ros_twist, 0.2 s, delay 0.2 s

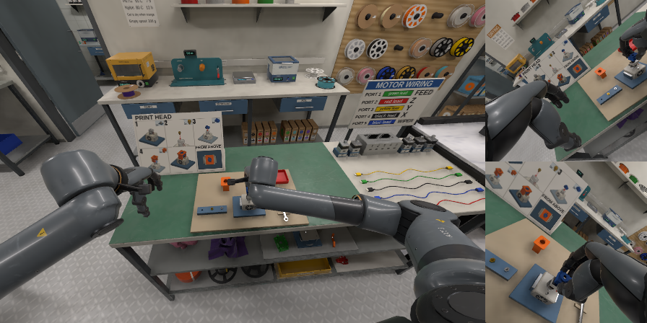R 571 -147 134, 1 1 -100, 99 -14 1, 18, tips 17 30 123, 25 64 125, 6 64 124, -13 42 57. L 488 157 264, 0 0 -100, -99 16 0, 68, tips 17 -5 124, 27 -89 125, 6 -89 124, -13 -40 67. Camera 132 -19 668, 73 -17 -66, -22 -98 0

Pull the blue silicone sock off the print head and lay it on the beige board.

right_twist: {linear: {x: 0.138, y: -0.008, z: -0.003}, angular: {x: 0.00, y: 0.00, z: 0.00}}
right_gripper: {position: 0.003}
right_thumb: {thumb_x: -0.005, thumb_y: -0.025, thumb_z: 0.015}
right_index: {index_x: 0.004, index_y: 0.016, index_z: 0.011}
right_middle: {middle_x: 0.000, middle_y: 0.014, middle_z: 0.007}
right_ring: {ring_x: 0.000, ring_y: 0.000, ring_z: 0.000}
left_twist: {linear: {x: 0.000, y: 0.000, z: 0.000}, angular: {x: 0.00, y: 0.00, z: 0.00}}
left_gripper: {position: 0.068}
left_thumb: {thumb_x: 0.000, thumb_y: 0.000, thumb_z: 0.000}
left_index: {index_x: 0.000, index_y: 0.000, index_z: 0.000}
left_middle: {middle_x: 0.000, middle_y: 0.000, middle_z: 0.000}
left_ring: {ring_x: 0.000, ring_y: 0.000, ring_z: 0.000}
